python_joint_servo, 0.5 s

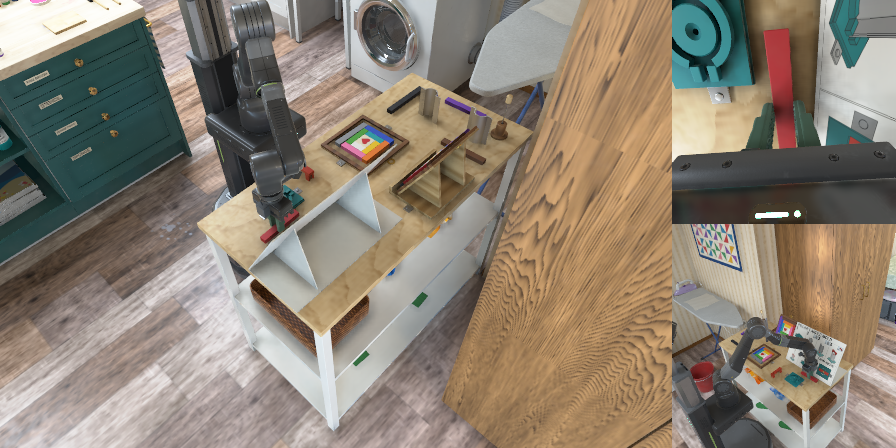R joints 29 45 72 0 62 -120, 526 -335 876, 0 0 -100, 100 2 0, 21. Torso joints 393. Base. Camera 1271 -834 1949, -45 44 -78, 73 68 -4
arm.servo_j([0.508, 0.793, 1.257, -0.004, 1.090, -2.096])
arm.gripper.move(0.021)
torso.move(0.393)
base.move(0.000, 0.000, 0.000)

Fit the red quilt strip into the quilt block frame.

arm.servo_j([0.412, 0.652, 1.370, -0.002, 1.121, -1.765])
arm.gripper.move(0.015)
